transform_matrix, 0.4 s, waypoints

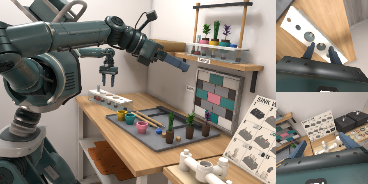R 480 -304 424, 91 7 -40, 8 -100 0, 110. L 259 631 150, -1 1 -100, -93 36 1, 47. Base. Camera 300 -1046 517, 9 97 -24, 100 -8 5
right matrix: 0.403 0.080 0.912 0.480 0.033 -0.997 0.073 -0.304 0.915 0.001 -0.404 0.424; gripper: 0.110
left matrix: -0.359 -0.933 -0.007 0.259 -0.933 0.359 0.005 0.631 -0.002 0.009 -1.000 0.150; gripper: 0.047
base: 0.000 0.000 0.000

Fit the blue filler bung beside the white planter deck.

right matrix: 0.403 0.081 0.912 0.480 0.033 -0.997 0.073 -0.303 0.915 0.001 -0.404 0.423
left matrix: -0.322 -0.947 -0.003 0.316 -0.947 0.322 -0.001 0.544 0.002 0.003 -1.000 0.138
